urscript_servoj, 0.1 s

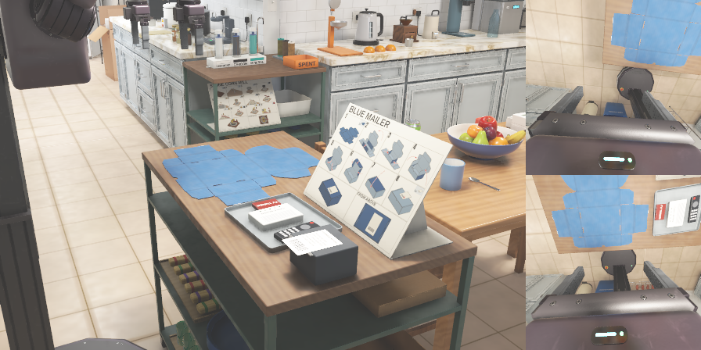R joints 151 -6 -135 98 -28 53 -160, 442 43 1281, 0 0 -100, 0 -100 0, 110. L joints -6 126 12 124 -71 32 135, 377 350 1259, 0 0 -100, 0 -100 0, 110. Torso joints 921. Base. Camera -106 -1490 1545, 42 83 -38, 89 -45 -1
servoj([2.6293, -0.1088, -2.3560, 1.7181, -0.4828, 0.9212, -2.7879]) # right
rq_move(0) # right
servoj([-0.1009, 2.2049, 0.2098, 2.1604, -1.2453, 0.5556, 2.3557]) # left
rq_move(0) # left
set_torso([0.921])
set_base([0.000, 0.000, 0.0000])

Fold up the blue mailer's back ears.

servoj([2.6315, -0.1035, -2.3576, 1.7235, -0.4820, 0.9193, -2.7896]) # right
servoj([-0.1025, 2.2078, 0.2155, 2.1637, -1.2450, 0.5576, 2.3618]) # left
set_base([0.010, 0.044, -0.0071])
